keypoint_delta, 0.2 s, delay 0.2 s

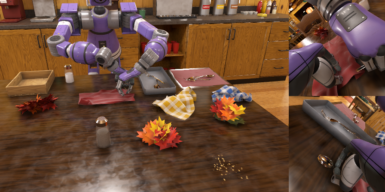R -112 512 1156, 0 100 0, 96 0 28, 0, tips 18 36 106, 20 52 108, 6 44 64, -10 42 58. L -102 491 1052, -13 99 -4, 95 13 27, 13, tips 15 -33 124, 21 -60 126, 4 -60 125, -13 -61 121. Base. Camera 1258, 0 44 90, 100 0 0

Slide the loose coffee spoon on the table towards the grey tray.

R498496505501500499501499499t500504498i500497498m500500500r500499500 L500503500496499499504501501t500500501i500500500m500500500r500500500 B500500500
